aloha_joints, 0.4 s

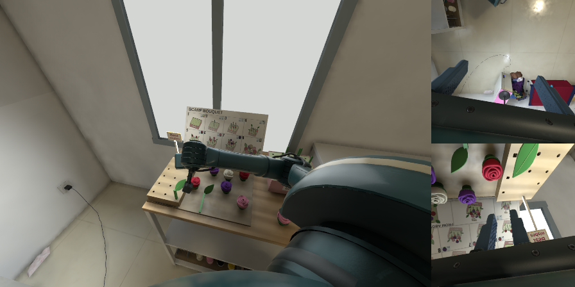R joints 41 41 -51 121 -160 100 -100, 492 -222 178, 59 -23 -77, 45 89 8, 23. L joints 121 87 -89 133 115 -112 79, 268 337 359, 0 -1 -100, -48 88 0, 110. Torso joints 413. Base. Head -36 37. Camera 100 -51 595, 65 -46 -60, -58 -81 0
[2.120, 1.525, -1.553, 2.316, 2.002, -1.955, 1.374, 1.00, 0.713, 0.714, -0.882, 2.111, -2.790, 1.751, -1.744, 0.21, 0.413, 0.000, 0.000, 0.000, -0.621, 0.647]

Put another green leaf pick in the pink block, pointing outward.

[2.119, 1.526, -1.554, 2.316, 2.002, -1.954, 1.373, 1.00, 0.945, 0.451, -1.172, 1.920, -2.640, 2.001, -1.301, 0.21, 0.413, 0.000, 0.000, 0.000, -0.620, 0.647]
